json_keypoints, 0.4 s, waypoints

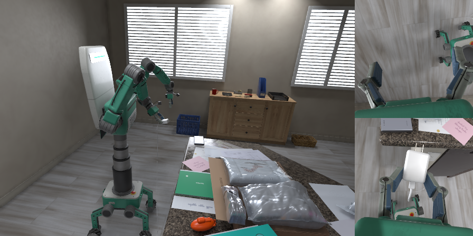R 347 -35 1075, 69 -23 -69, -34 -94 -3, 40. L 393 486 1038, 11 -2 -99, -6 -100 1, 116. Base. Camera 462 -1526 1655, 0 94 -35, 100 1 4
{"right": {"points": [264.4, -8.2, 1157.8, 357.4, -7.3, 1076.3, 337.4, -63.3, 1074.5]}, "left": {"points": [379.0, 488.2, 1157.4, 388.2, 417.9, 1039.1, 396.9, 553.6, 1037.2]}, "base": [0.0, 0.0, 0.000]}

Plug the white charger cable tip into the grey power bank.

{"right": {"points": [283.1, -19.0, 1273.8, 379.5, 9.6, 1203.8, 379.7, -40.5, 1201.6]}, "left": {"points": [351.3, 391.3, 1042.0, 374.9, 316.9, 928.3, 397.4, 451.0, 926.5]}, "base": [-0.1, 0.1, 0.000]}
